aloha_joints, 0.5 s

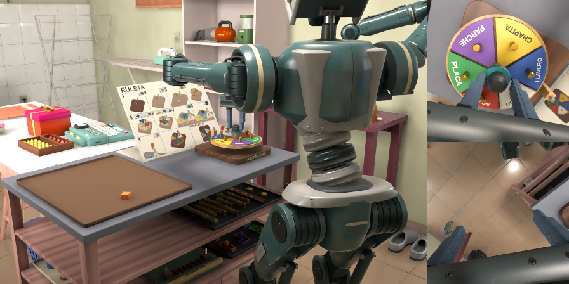R joints -20 128 30 129 122 -72 51, 330 -254 249, 0 0 -100, 0 100 0, 110. L joints 89 28 -95 89 -90 84 -167, 494 108 113, 0 0 -100, 75 67 0, 41. Torso joints 362. Base. Camera -1065 612 530, 93 -25 -28, -26 -97 -1
[1.556, 0.496, -1.663, 1.558, -1.579, 1.472, -2.919, 0.38, -0.345, 2.240, 0.525, 2.252, 2.127, -1.258, 0.883, 1.00, 0.362, 0.000, 0.000, 0.000]

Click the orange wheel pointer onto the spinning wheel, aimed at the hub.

[1.607, 0.602, -1.634, 1.685, -1.543, 1.524, -2.702, 0.38, -0.345, 2.242, 0.526, 2.252, 2.128, -1.258, 0.884, 1.00, 0.362, 0.000, 0.000, 0.000]
